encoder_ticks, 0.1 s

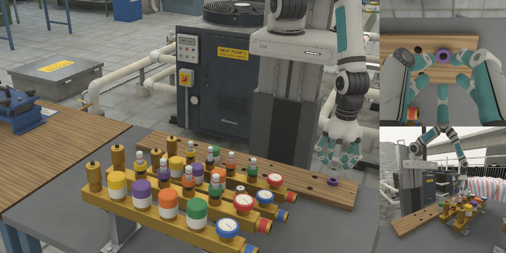R joints -38 47 107 0 26 1, 458 307 102, 0 0 -100, 80 59 0, 43, tips 0 -30 147, 29 -10 147, 18 23 147, -17 24 147, -28 -9 146. Torso joints 868. Base. Camera 1520 390 712, -78 -43 -45, -49 87 0
1621,2579,3261,2049,2349,2058,43,0,-30,147,29,-10,147,18,23,147,-17,24,147,-28,-9,146,868,0,0,2048

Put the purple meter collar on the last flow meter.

1621,2618,3242,2050,2330,2058,43,0,-30,147,28,-10,147,17,24,147,-17,24,147,-28,-9,146,868,0,0,2048
